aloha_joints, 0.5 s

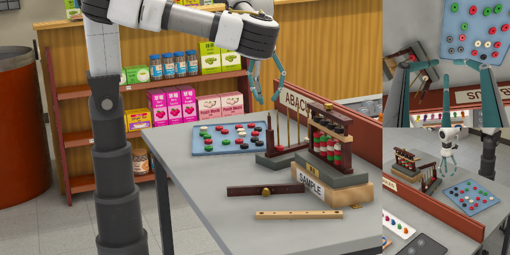R joints 71 25 -80 113 75 -99 31, 491 2 1013, -1 -1 -100, 58 82 -1, 43, tips 0 -28 199, 24 14 200, -24 14 199. Torso joints 484. Base. Camera -75 -1769 1468, 18 95 -28, 98 -20 -8
[1.237, 0.437, -1.388, 1.980, 1.306, -1.733, 0.542, 0.25, 0.000, -0.028, 0.199, 0.024, 0.014, 0.200, -0.024, 0.014, 0.199, 0.484, 0.000, 0.000, 0.000]

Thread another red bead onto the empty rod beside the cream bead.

[1.137, 0.184, -1.509, 1.704, 1.141, -1.605, 0.643, 0.24, 0.000, -0.028, 0.199, 0.024, 0.014, 0.200, -0.024, 0.014, 0.199, 0.485, 0.000, 0.000, 0.000]
